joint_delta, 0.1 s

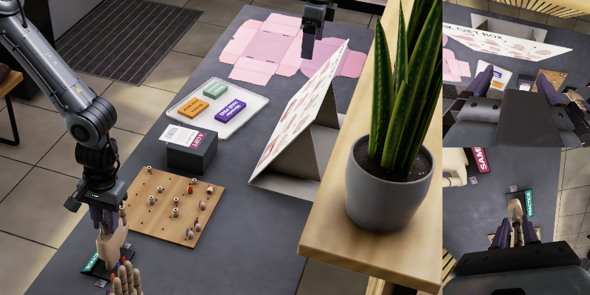R joints 3 86 -45 86 -48 -1 -3, 274 -614 151, 0 0 -100, -100 -1 0, 27. L joints 44 -20 -25 66 10 -114 22, 575 -54 377, 0 0 -100, 0 -100 0, 94. Torso joints 631. Base. Camera 821 -1441 1163, -25 73 -63, 94 35 3

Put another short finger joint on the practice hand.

R497531502529500511520500 L500500500499500501500500 B500500500
